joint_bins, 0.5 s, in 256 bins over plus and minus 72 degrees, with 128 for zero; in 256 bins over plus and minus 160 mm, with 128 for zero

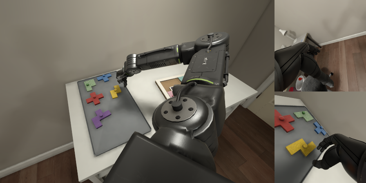R joints 63 96 -87 110 52 -42 57, 426 -506 867, -1 0 -100, 92 -39 -1, 32, tips 12 17 104, 20 61 105, 5 62 105, -8 34 55, -18 33 50. L joints -67 55 96 141 91 -81 16, 282 412 1056, 0 0 -100, -100 0 0, 81, tips 13 10 103, 18 -89 104, 3 -90 105, -11 -90 102, -24 -88 86. Torso joints 695. Base. Head -61 46. Camera 90 -71 1366, 34 -61 -72, -87 -49 0

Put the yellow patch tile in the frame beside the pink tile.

126 120 128 123 125 131 126 100 128 128 128 128 128 128 128 128 128 128 128 128 128 128 128 128 128 128 128 128 128 128 255 128 128 128 128 128 128 128 128 128 128 128 128 128 128 128 128 128 128 128 128 128
